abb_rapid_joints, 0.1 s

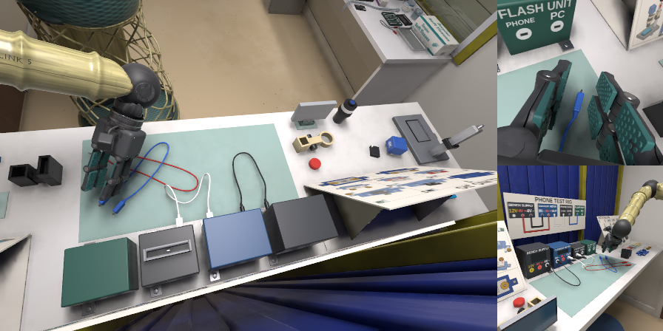R joints 117 47 47 119 -116 -99 -37, 686 -388 881, 22 -71 -67, -96 -28 -2, 32. Torso joints 568. Base. Camera 980 -390 1426, -17 45 -88, 73 65 20
MoveAbsJ [116.7,47.3,46.6,119.0,-115.7,-99.3,-36.6], vmax, fine, tool0;
g_MoveTo 31.5;
Set_torso [567.7];
Set_base [0.0,0.0,0.0];

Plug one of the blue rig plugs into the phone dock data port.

MoveAbsJ [115.4,45.8,44.8,117.9,-116.1,-99.1,-33.8], vmax, fine, tool0;
Set_torso [568.5];
